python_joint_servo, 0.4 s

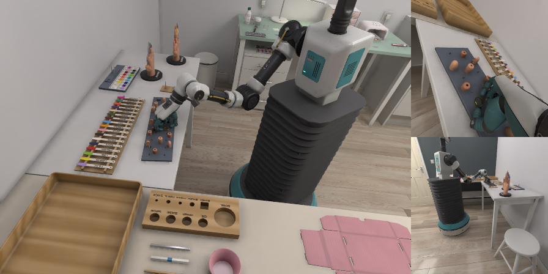R joints 40 -1 83 -1 -79 0, 640 -223 784, 1 0 -100, 100 0 1, 18, tips 17 24 107, 17 70 107, 6 44 75, -10 40 66, -21 39 60. Torso joints 246. Base. Camera 996 559 1516, -44 -60 -66, -85 53 8
arm.servo_j([0.701, -0.016, 1.456, -0.013, -1.381, -0.002])
arm.gripper.move(0.018)
arm.move_thumb(0.017, 0.024, 0.107)
arm.move_index(0.017, 0.070, 0.107)
arm.move_middle(0.006, 0.044, 0.075)
arm.move_ring(-0.010, 0.040, 0.066)
arm.move_little(-0.021, 0.039, 0.060)
torso.move(0.246)
base.move(0.000, 0.000, 0.000)

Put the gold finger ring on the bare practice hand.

arm.servo_j([0.702, -0.016, 1.459, -0.013, -1.385, -0.003])
arm.gripper.move(0.012)
arm.move_thumb(0.017, 0.029, 0.107)
arm.move_index(0.017, 0.065, 0.108)
